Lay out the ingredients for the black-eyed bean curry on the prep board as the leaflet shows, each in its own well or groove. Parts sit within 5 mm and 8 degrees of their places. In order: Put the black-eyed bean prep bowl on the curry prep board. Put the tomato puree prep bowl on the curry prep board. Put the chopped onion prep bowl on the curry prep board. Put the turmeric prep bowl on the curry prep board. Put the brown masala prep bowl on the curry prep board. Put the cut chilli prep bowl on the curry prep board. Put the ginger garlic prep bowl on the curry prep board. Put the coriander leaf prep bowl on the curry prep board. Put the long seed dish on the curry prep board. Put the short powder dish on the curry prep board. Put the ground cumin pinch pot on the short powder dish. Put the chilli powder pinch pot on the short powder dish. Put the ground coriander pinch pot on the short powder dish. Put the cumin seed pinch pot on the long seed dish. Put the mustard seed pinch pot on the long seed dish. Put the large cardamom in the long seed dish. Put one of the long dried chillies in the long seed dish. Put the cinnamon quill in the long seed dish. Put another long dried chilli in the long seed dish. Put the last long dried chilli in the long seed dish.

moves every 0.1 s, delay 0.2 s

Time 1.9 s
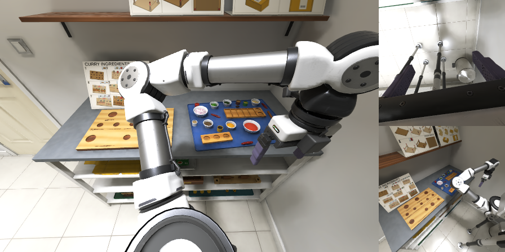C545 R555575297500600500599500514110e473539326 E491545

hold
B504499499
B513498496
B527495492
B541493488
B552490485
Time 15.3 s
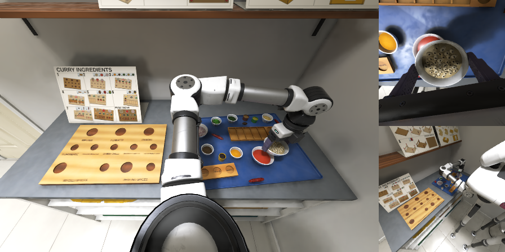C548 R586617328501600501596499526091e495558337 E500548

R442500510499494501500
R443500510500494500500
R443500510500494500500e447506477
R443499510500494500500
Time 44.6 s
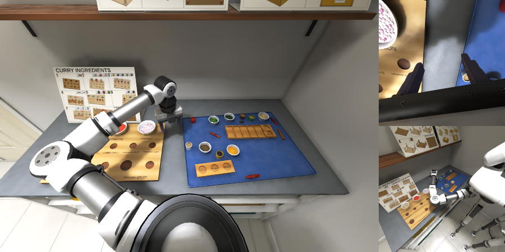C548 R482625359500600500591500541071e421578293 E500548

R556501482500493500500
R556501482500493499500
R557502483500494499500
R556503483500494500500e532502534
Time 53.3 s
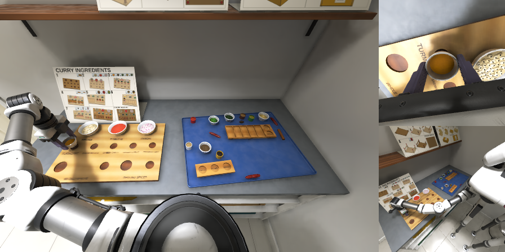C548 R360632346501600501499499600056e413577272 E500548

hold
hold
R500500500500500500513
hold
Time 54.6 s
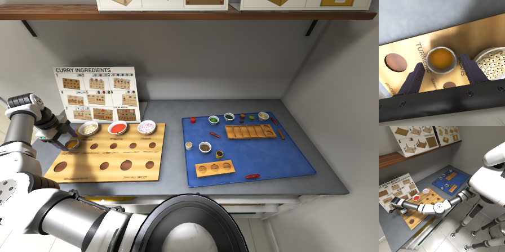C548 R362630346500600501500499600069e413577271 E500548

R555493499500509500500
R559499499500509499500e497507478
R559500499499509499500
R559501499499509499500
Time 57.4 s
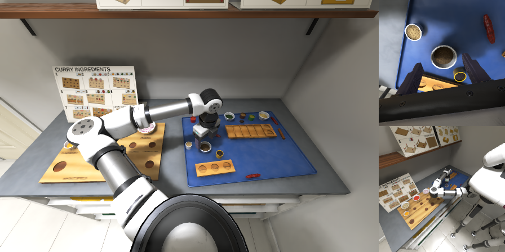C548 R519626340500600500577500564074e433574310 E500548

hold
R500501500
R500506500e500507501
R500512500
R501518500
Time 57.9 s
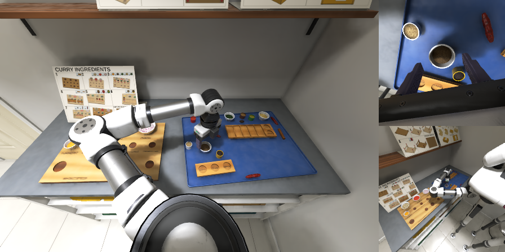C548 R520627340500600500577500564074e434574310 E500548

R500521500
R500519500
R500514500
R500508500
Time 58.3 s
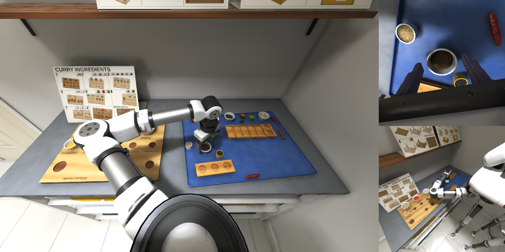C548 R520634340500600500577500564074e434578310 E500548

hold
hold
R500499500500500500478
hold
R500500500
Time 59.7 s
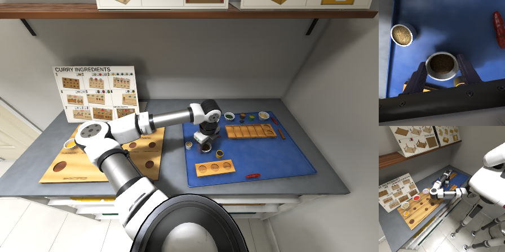C548 R520636340500600500577500564056e434579310 E500548

R473463501
R456476502500499500500e474495467
R445490501
R443497501499498500500
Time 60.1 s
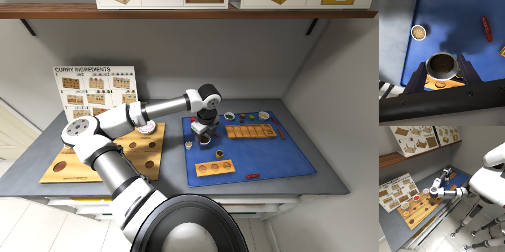C548 R515621340500600500577500564056e431571307 E500548

R442500502e475494454
R442500502500499501500e479487454
R441500502500499501500e482490455
R442500501500498500500e486500459
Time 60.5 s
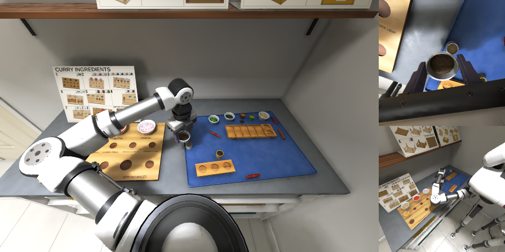C548 R492618341501600500575500566056e419572288 E500548

R442500502
R442500502
R442500501500498501500
R442500501
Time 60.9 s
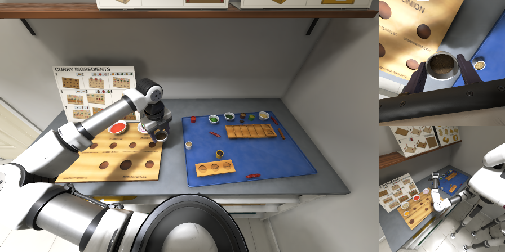C548 R468618342501600500574500567056e413571271 E500548

R443501501
R443502502500499500500
R442502502500498500500
R442502501
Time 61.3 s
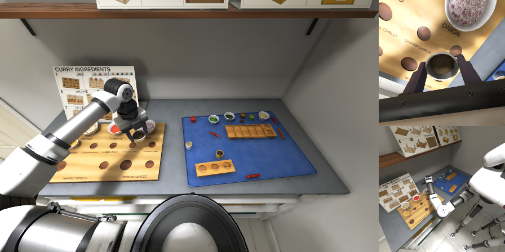C548 R444618343500600500573500568056e411572260 E500548

R443503501500499501500
R443503501500498501500
R443504502
R443504502
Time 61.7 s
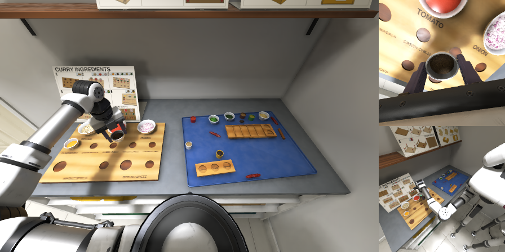C548 R420619344501600500572500570056e410572255 E500548

R446505502500499500500
R450504501
R461503501500499501500
R474502502501499501500
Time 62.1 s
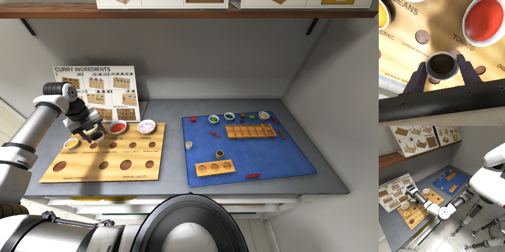C548 R396620345501600500570500571056e410572257 E500548

R487501502
hold
hold
hold
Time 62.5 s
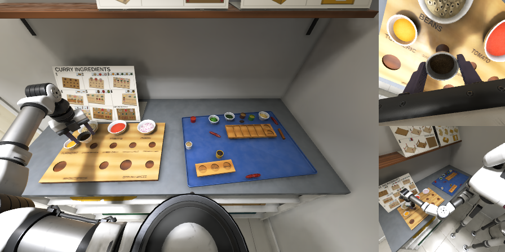C548 R384621346501600500569499572056e411572259 E500548

hold
hold
R502509500
R503519501499500500500
R502527500
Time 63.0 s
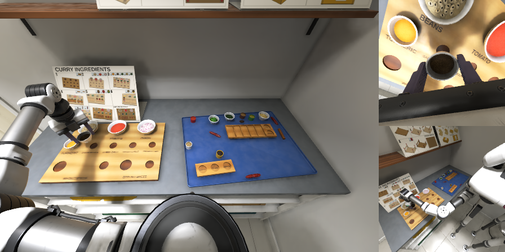C548 R384621346500600501569499572056e411572260 E500548

R500526500
R500521500e500514500
R500514500e501511498
hold
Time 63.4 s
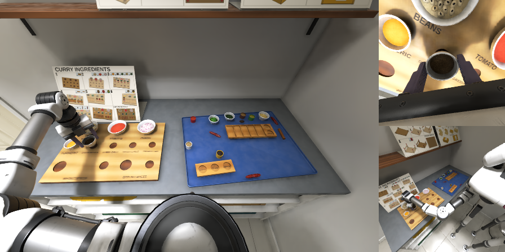C548 R384631346500600500569500572056e411577259 E500548

R500502500
hold
hold
R500500500500500500512
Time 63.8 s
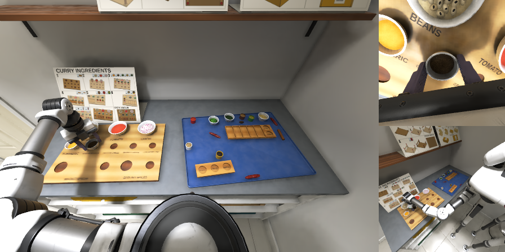C548 R384636346500600500569500572056e411581260 E500548

hold
hold
hold
hold
hold
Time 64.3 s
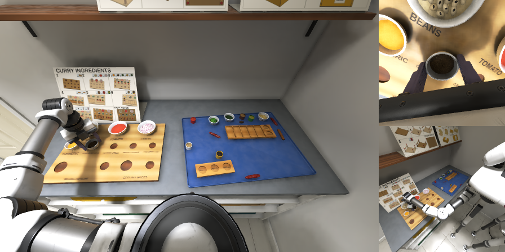C548 R384636346500600500569500572063e411581260 E500548

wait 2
R501490500
R505479502500500500506
R518472505500501500500
R532473510500502500500
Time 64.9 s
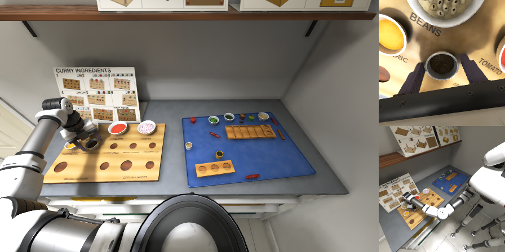C548 R385635346500600500569500572068e411580259 E500548

R545483513500503500500
R552493515500503500500
R556499516500503500500
R556500516500503500500
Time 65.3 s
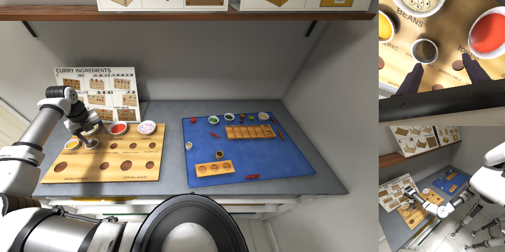C548 R396625349500600500571500570074e411576260 E500548

R555500516500503499500
R555500515500503499500e503504519
R556500516500503500500e504503523
R556500516500503500500e507502527
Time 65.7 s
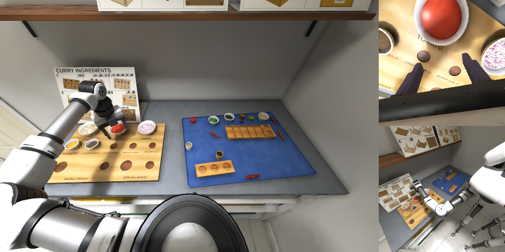C548 R420625355500600500574500567074e412575266 E500548

R555500516500503500500
R555500515500503499500
R556500515500503499500
R556500516500503500500
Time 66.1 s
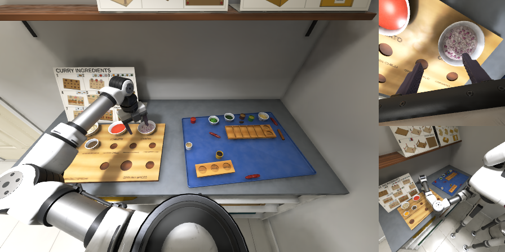C548 R443625362499600500577501564074e414576276 E500548

R556500516500503500500
R556500516501503500500
R556501515501503499500
R556502515500503499500
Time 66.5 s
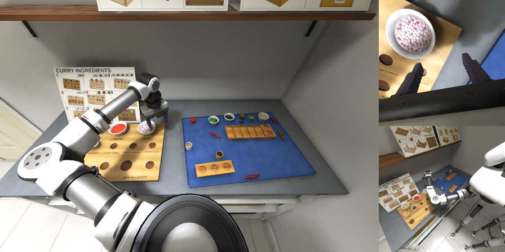C548 R466625368500600499580501561074e420575291 E500548

R555502515500503500500e528503538
R555502515500503500500
R556503515500503500500
R556503515500503500500
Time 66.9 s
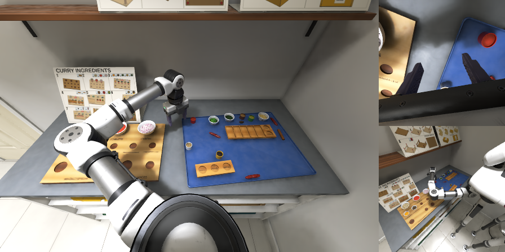C548 R489625374500600500582500557074e430575306 E500548

R556504515501503500500
R555504515501503500500
R553504515500503500500
R549503514500503499500
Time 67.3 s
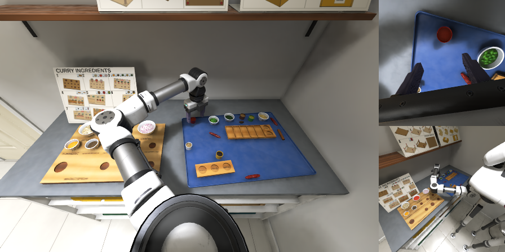C548 R513627380500600500584500554074e445575320 E500548

R538503510
R526502507501501500500
R513501504
hold
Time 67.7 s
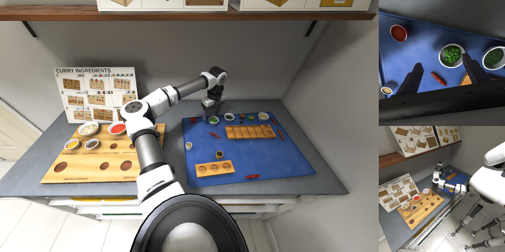C548 R533628385500600499586500550074e461575330 E500548

hold
hold
R500510500
R501521501500501499500
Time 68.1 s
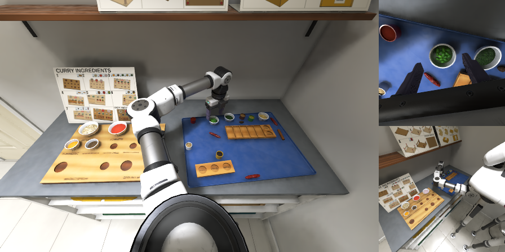C548 R536628386500600500587500550074e464575332 E500548

R501525501
R500521501
R500513500
hold
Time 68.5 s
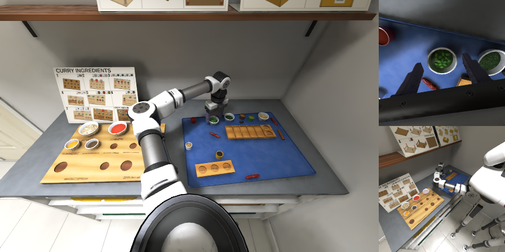C548 R536635386501600500587499549074e464578331 E500548

R500500500
R500499500500500500478
hold
R500500500
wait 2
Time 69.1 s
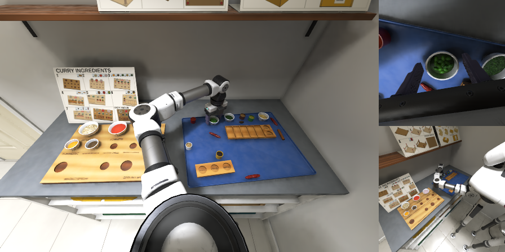C548 R536638387501600500587499549074e464580331 E500548

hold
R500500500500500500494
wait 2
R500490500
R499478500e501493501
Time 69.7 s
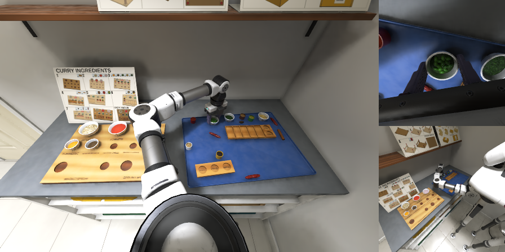C548 R536638387501600500587499549055e464580331 E500548

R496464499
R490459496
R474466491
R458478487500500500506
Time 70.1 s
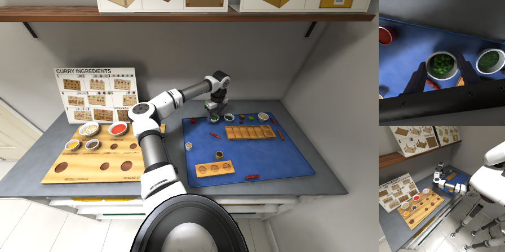C548 R536631386501600500587499549056e463578331 E500548

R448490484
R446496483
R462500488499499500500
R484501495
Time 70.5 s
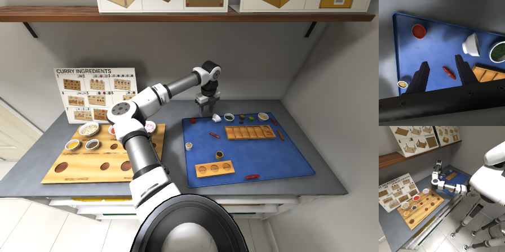C548 R521620382501600501587499549050e451572324 E500548

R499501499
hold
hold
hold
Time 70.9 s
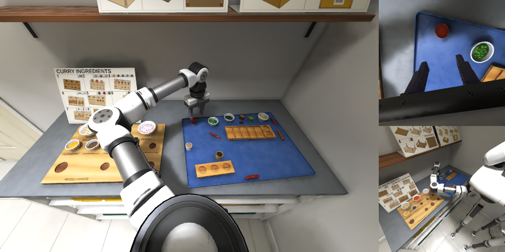C548 R511621378501600500587499550052e443573319 E500548

R508503502500500500522
R517506505
R529511508
R536514510
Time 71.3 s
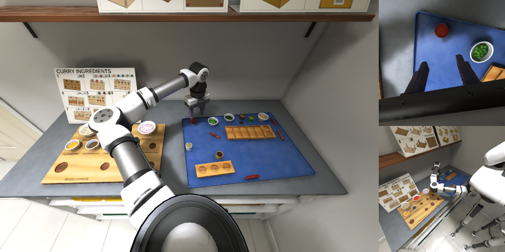C548 R512621379501600500587499550052e444573319 E500548

R540515511500500501500
R538514510
R530511508
R520507506
